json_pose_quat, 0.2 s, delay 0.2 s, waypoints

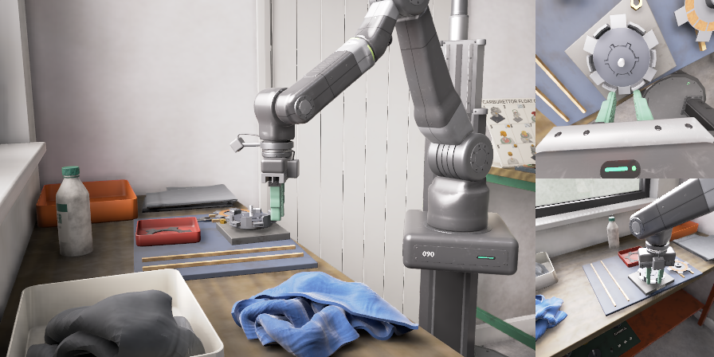R 391 -388 59, 0 0 -100, -100 -7 0, 28. Camera 1455 -118 312, -95 -26 -16, -26 97 -1
{"arm": {"position": [0.391, -0.388, 0.059], "rotation": [0.000, 0.732, -0.681, 0.000], "gripper": 0.028}}

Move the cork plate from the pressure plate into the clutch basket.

{"arm": {"position": [0.374, -0.399, 0.089], "rotation": [0.001, 0.730, -0.683, 0.003]}}
